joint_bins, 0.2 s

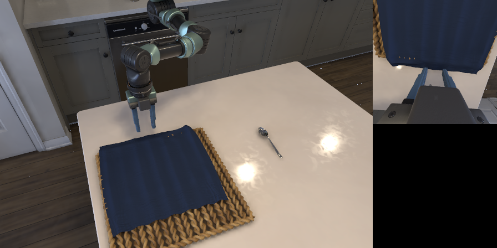R joints -11 89 76 74 -85 -103 -61, 522 -217 67, 0 0 -100, -3 -100 0, 39. Torso joints 537. Camera 1150 -335 666, -67 28 -69, 38 93 1

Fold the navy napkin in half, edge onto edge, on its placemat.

123 126 139 136 125 138 126 123 129
